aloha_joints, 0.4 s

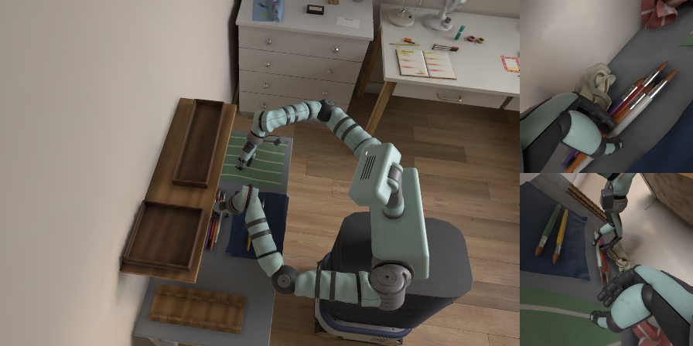R joints 82 74 -43 94 121 -75 4, 631 -221 868, 4 5 -100, 59 81 7, 16, tips 13 25 104, 18 53 105, 4 54 106. L joints 97 24 -50 73 72 -107 92, 692 -19 824, 0 0 -100, -100 0 0, 16, tips 13 -25 105, 18 -54 106, 3 -54 106. Torso joints 85. Base. Camera 523 629 2111, 3 -55 -83, -99 -12 4
[1.691, 0.412, -0.865, 1.267, 1.252, -1.862, 1.612, 0.20, 0.013, -0.025, 0.105, 0.018, -0.054, 0.106, 0.003, -0.054, 0.106, 1.431, 1.287, -0.756, 1.643, 2.104, -1.306, 0.075, 0.20, 0.013, 0.025, 0.104, 0.018, 0.053, 0.105, 0.004, 0.054, 0.106, 0.085, 0.000, 0.000, 0.000]

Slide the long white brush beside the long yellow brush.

[1.684, 0.398, -0.873, 1.269, 1.239, -1.858, 1.625, 0.20, 0.013, -0.024, 0.105, 0.018, -0.054, 0.106, 0.003, -0.053, 0.105, 1.431, 1.286, -0.756, 1.641, 2.105, -1.306, 0.075, 0.20, 0.013, 0.025, 0.104, 0.018, 0.053, 0.105, 0.004, 0.053, 0.106, 0.085, 0.000, 0.000, 0.000]
